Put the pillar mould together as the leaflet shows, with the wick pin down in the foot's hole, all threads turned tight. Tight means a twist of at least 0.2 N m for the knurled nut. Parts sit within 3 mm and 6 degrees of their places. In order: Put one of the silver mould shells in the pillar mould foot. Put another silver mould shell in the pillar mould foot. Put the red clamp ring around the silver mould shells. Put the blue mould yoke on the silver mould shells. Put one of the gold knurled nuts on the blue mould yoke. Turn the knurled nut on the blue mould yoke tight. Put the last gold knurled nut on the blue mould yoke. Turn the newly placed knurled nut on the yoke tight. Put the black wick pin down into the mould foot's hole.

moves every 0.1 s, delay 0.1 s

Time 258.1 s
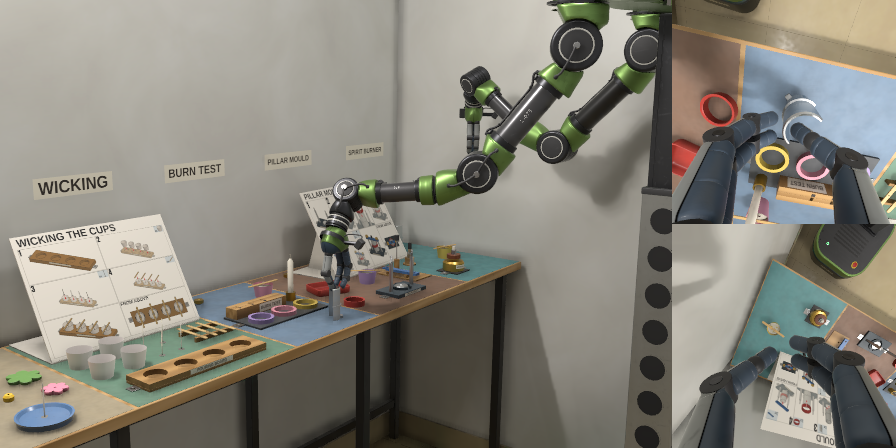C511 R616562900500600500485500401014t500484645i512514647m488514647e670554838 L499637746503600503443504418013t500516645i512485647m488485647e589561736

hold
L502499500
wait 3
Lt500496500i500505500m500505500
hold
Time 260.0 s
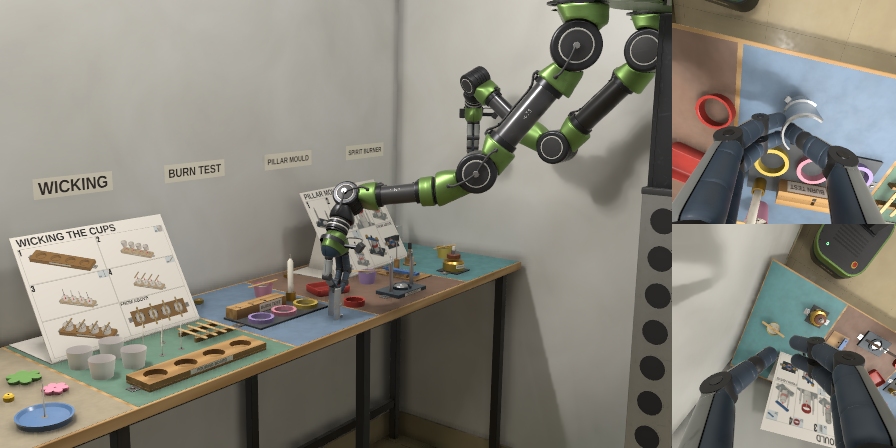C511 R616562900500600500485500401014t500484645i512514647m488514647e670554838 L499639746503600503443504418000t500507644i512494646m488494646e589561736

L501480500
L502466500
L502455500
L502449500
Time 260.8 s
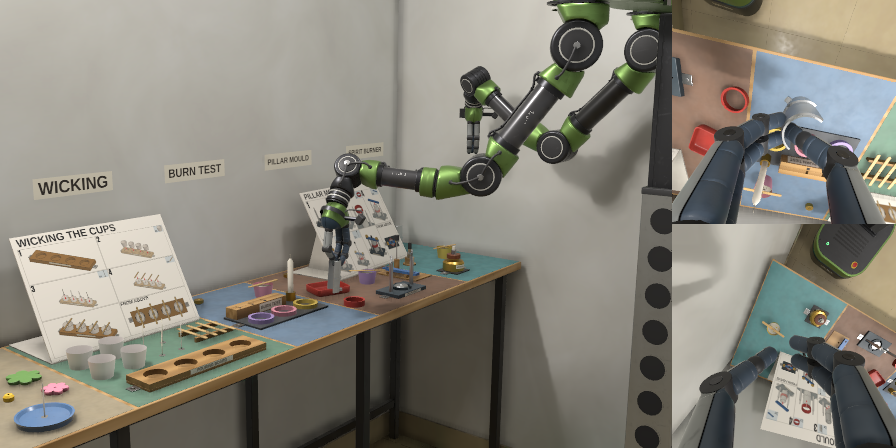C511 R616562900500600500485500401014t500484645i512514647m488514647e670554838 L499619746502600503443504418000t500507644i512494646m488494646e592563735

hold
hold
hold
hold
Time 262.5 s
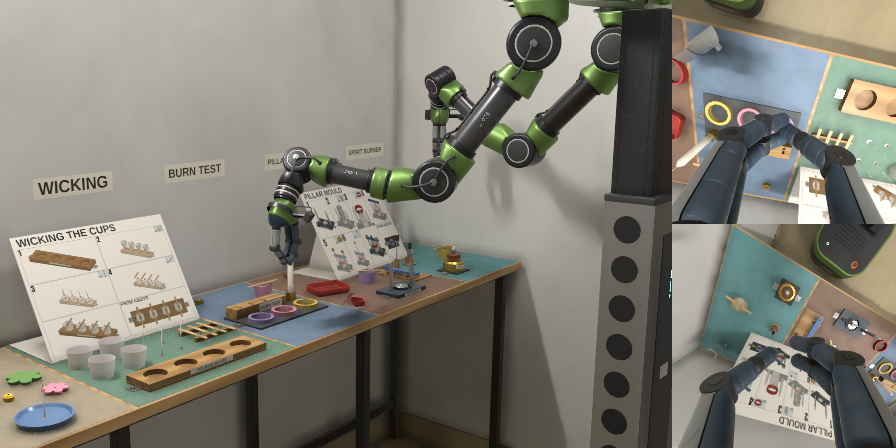C511 R581562872500600500485500401014t500484645i512514647m488514647e635554810 L465614718503600503443504418000t500503643i512497645m488497645e557563707

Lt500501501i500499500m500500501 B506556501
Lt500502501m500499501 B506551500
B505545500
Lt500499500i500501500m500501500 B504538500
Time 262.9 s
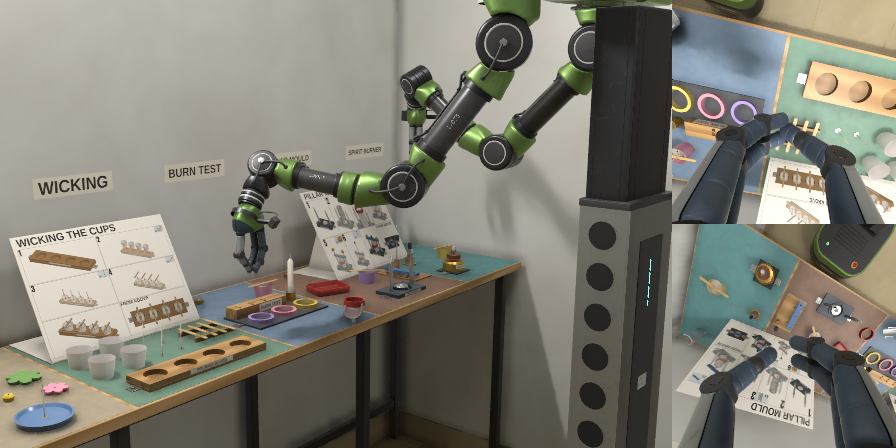C511 R561561856500600500485500401014t500484645i512514647m488514647e616554795 L445614702503600503443504418000t500505644i512496646m488496646e538563692

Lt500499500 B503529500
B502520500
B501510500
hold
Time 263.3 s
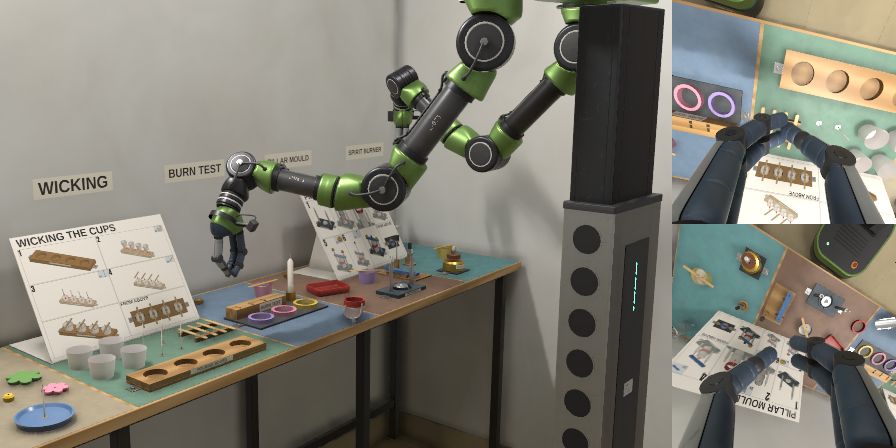C511 R551562848500600500485500401014t500484645i512514647m488514647e606554787 L435614694503600503443504418000t500505644i512495646m488496646e528563684

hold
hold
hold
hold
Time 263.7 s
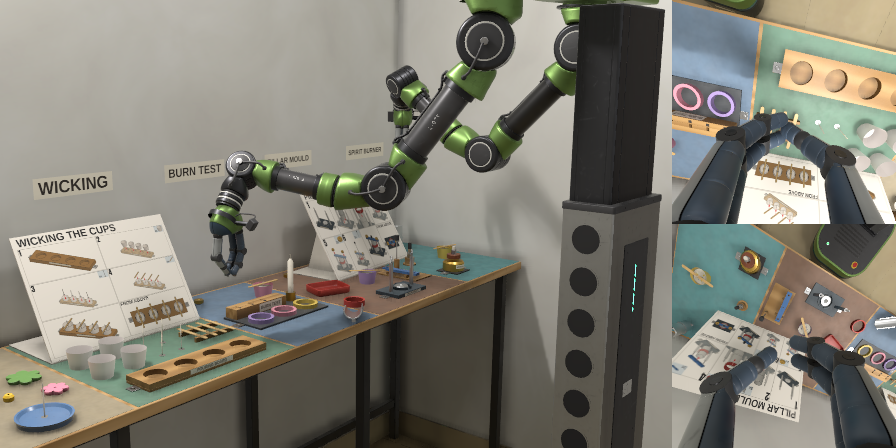C511 R552562848500600500485500401014t500484645i512514647m488514647e606554786 L435613694502600503443504418000t500505644i512496646m488496646e527563683

hold
L508499507500498500500
L517497517500496501500
L530496530501492502500
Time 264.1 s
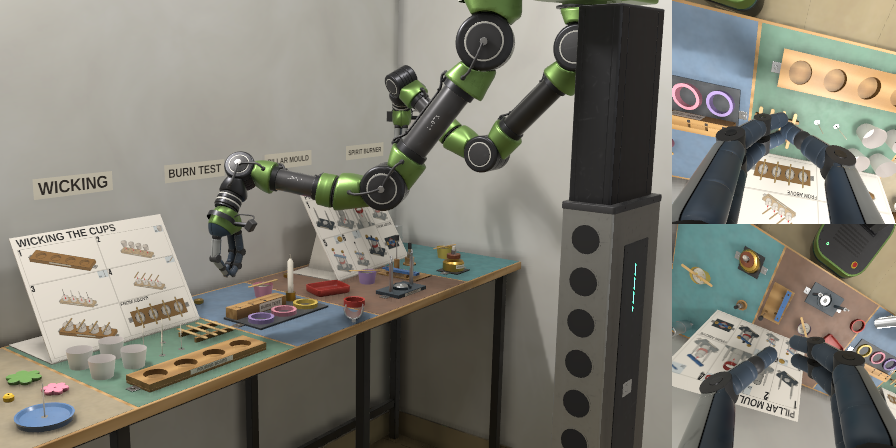C511 R551562847500600500485500401014t500484645i512514647m488514647e606554786 L435614694503600503444504417000t500505644i512496646m488496646e527563683

L539495539502488505500
L547495546505484511500
L550495549509481518500
L552495550514479523500
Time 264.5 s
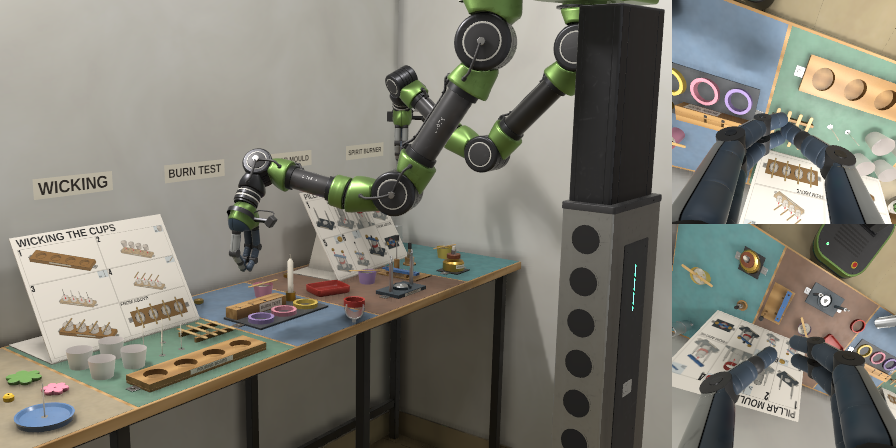C511 R551562848500600500485500401014t500484645i512514647m488514647e606554786 L446613705497600505453503412000t500505644i512496646m488496646e536567686

L552495549518477525500
L552495549522476522500
L552496549526476518500
L551496550529476512500
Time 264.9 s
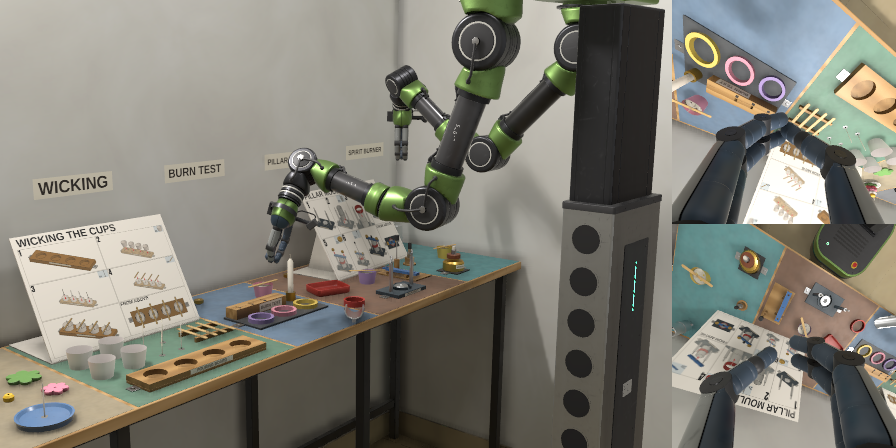C511 R551562848500600500485500401014t500484645i512514647m488514647e606554786 L461611721469593518474510404000t500505644i512496646m488496646e556575683

L551496550530476506500
L551495551531476499500
L551495551530476493500
L550495552529477488500
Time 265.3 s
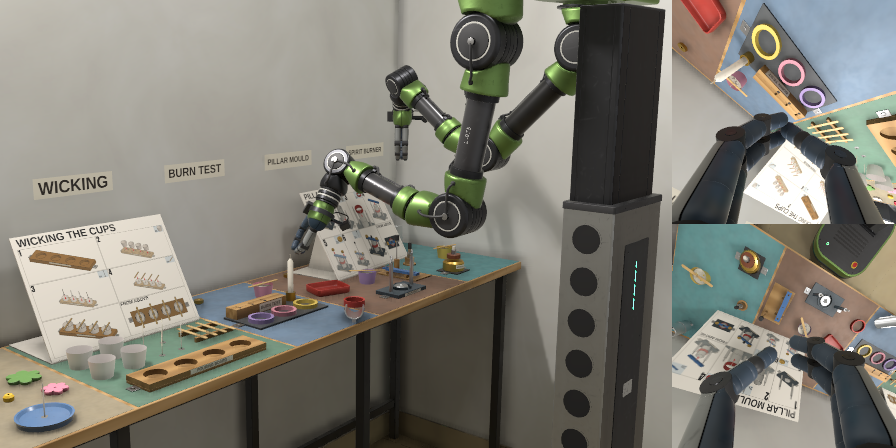C511 R551562848500600500485500401014t500484645i512514647m488514647e606554786 L478610737453581535498539408000t500505644i512496646m488496646e568578678

L550496552528477484500
L550496552527478480500
L550495553525478478500
L549494553523479476500
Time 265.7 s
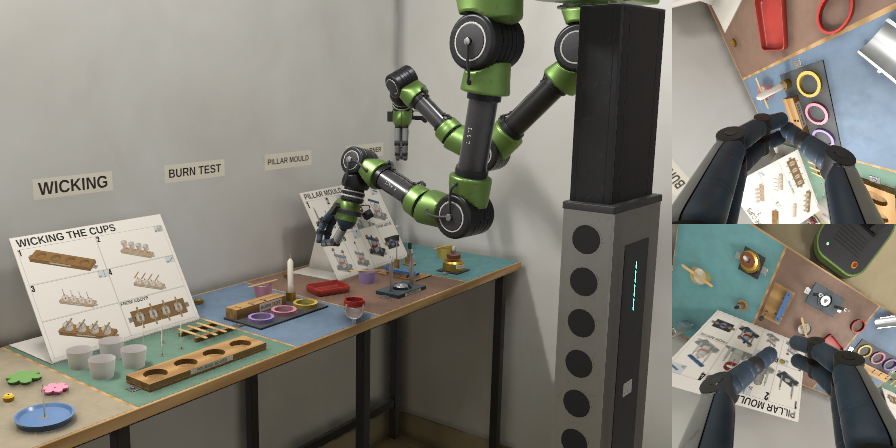C511 R551562848500600500485500401014t500484645i512514647m488514647e606554786 L494608754453575547528563427000t500505644i512496646m488496646e571578678

L549494553522479474500
L549494553519479473500
L550494553517480472500
L549494554513480472500
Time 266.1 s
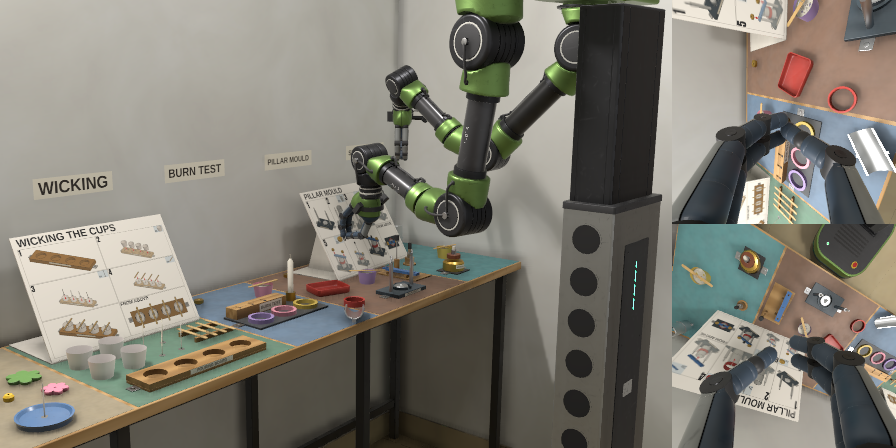C511 R551562848500600500485500401014t500484645i512514647m488514647e606554786 L510607770460574554560565454000t500505644i512496646m488496646e570578681

L549495554510481472500
L549495555506481473500
L549498554501482473500
L546506552494482475500
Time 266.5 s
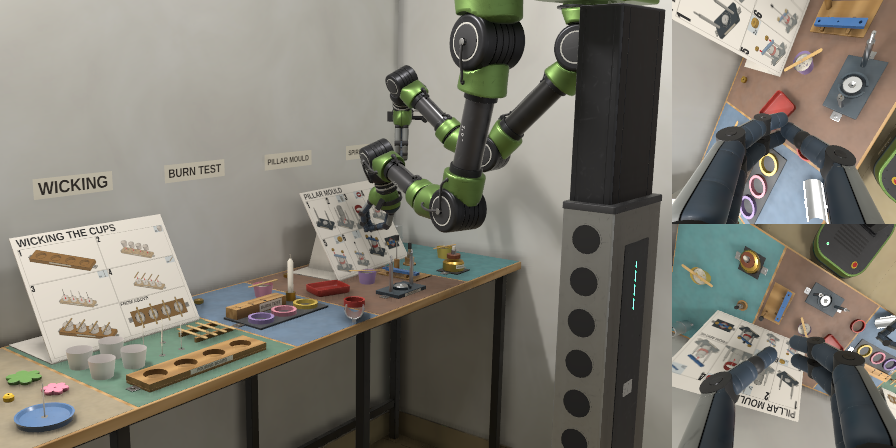C511 R551562848500600500485500401014t500484645i512514647m488514647e606554786 L526606787471578555585548477000t500505644i512496646m488496646e568576688

L541517548487483476500
L532527539479485479500
L522535529472487482500
L513541519469490485500
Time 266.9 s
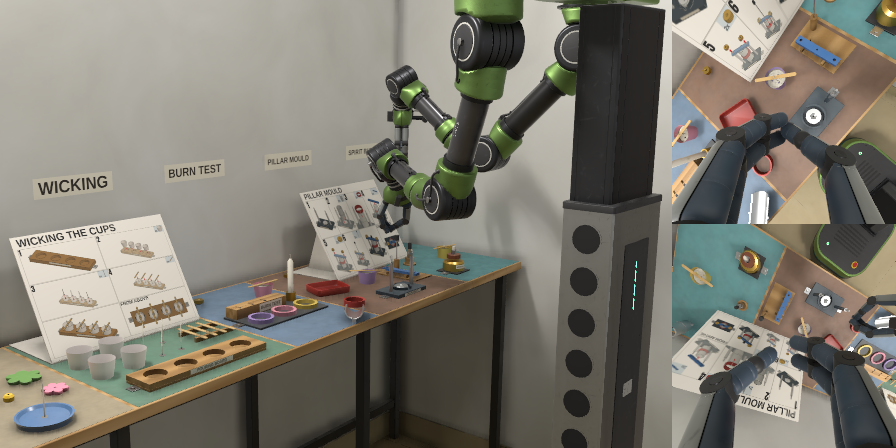C511 R551562848500600500485500401014t500484645i512514647m488514647e606554786 L540610802483590540597522491000t500505644i512496646m488496646e565572702

L507545511471492488500
L504540504477495492500
L502532500485497495500
L501519498
